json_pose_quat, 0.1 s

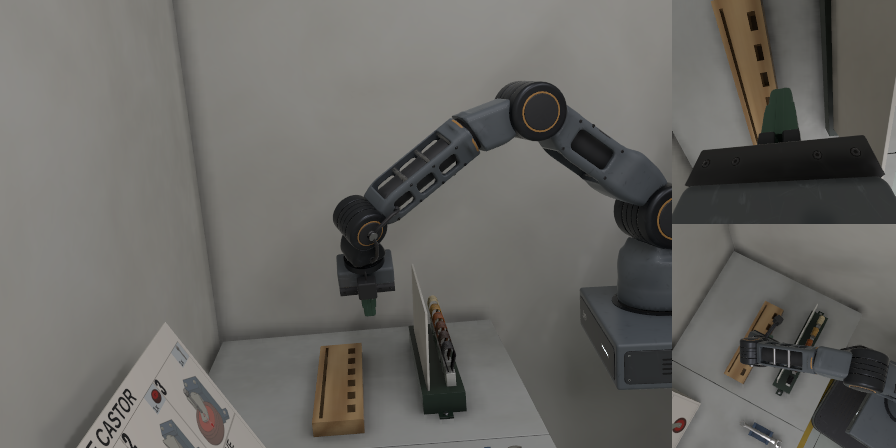R 580 85 162, 3 -43 -90, -100 -10 2, 0. Camera 451 1373 602, 13 -97 -22, -99 -11 -10
{"arm": {"position": [0.580, 0.085, 0.162], "rotation": [0.155, 0.724, -0.654, 0.158], "gripper": 0.000}}

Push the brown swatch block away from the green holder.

{"arm": {"position": [0.582, 0.088, 0.110], "rotation": [0.137, 0.728, -0.657, 0.141]}}
